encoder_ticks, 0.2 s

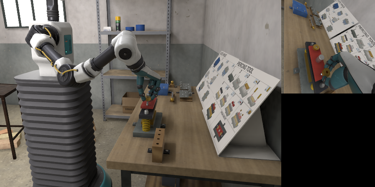R joints 55 30 72 53 -101 -44, 593 -385 150, 0 0 -100, 70 72 0, 20, tips 15 30 124, 24 65 125, 6 64 125, -10 42 56, -22 42 51. Torso joints 333. Base. Camera 705 -1207 411, -16 95 -28, 99 16 -1
2669,2392,2863,2652,895,1543,20,15,30,124,24,65,125,6,64,125,-10,42,56,-22,42,51,333,0,0,2048

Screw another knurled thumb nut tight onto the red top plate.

2666,2393,2863,2653,898,1542,5,17,40,121,23,59,124,6,60,123,-10,42,56,-22,42,51,333,0,0,2048
